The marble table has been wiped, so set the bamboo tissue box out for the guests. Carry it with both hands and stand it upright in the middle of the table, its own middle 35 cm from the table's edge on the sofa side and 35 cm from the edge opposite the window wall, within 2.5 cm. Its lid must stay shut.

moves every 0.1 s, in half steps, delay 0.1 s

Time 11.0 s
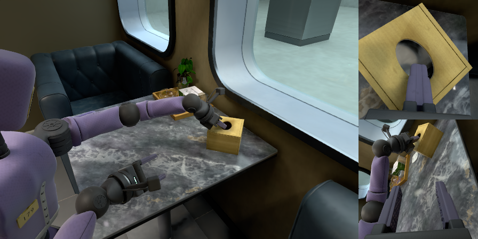C533 R484605364563521575538576447044e430609279 L538627437567570524545487412000e451605431

L447500451494500508500
L444500448492502511500
L442502447489502514500
R499500502 L443502445489502514500
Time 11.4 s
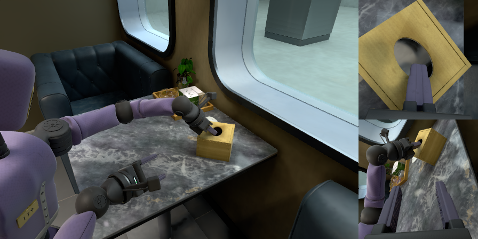C533 R485605364563521575538576447044e430609279 L525628425561577519546485412000e446606436

R501502506 L443500445489502514500
R503504512 L444500448490500513500e498492503
R506506519 L449500452493500510500
R511510526 L457500461492500507500
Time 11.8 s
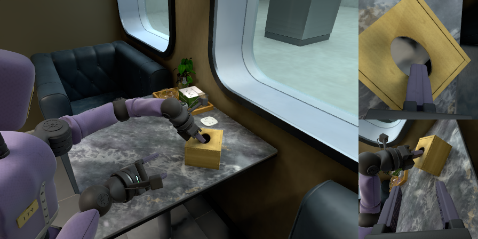C533 R486606367563521575538576447044e432609282 L516628416555582515547484413000e444604438

R513512530 L465500467
R516512532 L473498473498500503500
R517512535 L480496480499502502500
R517514538e517504538 L490482490497502500500
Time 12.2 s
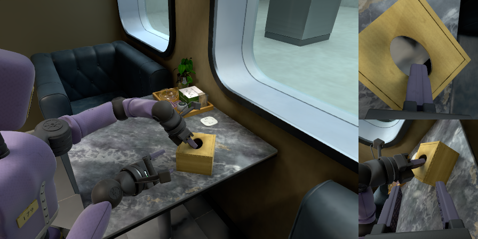C533 R490609374562521575538576447044e436612290 L510628410554583512547483413000e443604439

R517514538 L497466500494504501500
R519514539 L503460510486510502500
R519516539 L504460515480514500540
R517516538 L503466522476516499540
